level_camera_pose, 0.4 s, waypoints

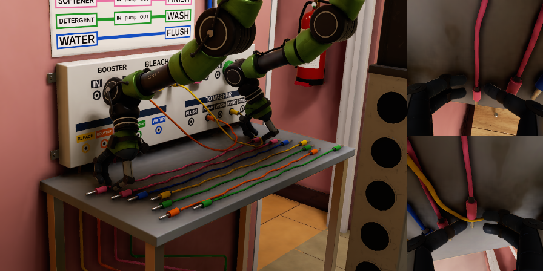R 200 521 1727, 10 94 32, -78 -12 62, 24, tips 0 -21 130, 12 20 131, -12 19 131. L -215 523 1267, -32 94 -13, 66 12 -74, 26, tips 0 22 129, 12 -22 131, -12 -21 131. Base. Camera 530, 1 29 96, 100 -4 0
R550630682510594532422488562024t500500500i500500500m500500500 L446631567468594487566512426026t500500500i500500500m500500500 B500500500

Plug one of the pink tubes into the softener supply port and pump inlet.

R548632679m500501500 L446632567468594487566512426026
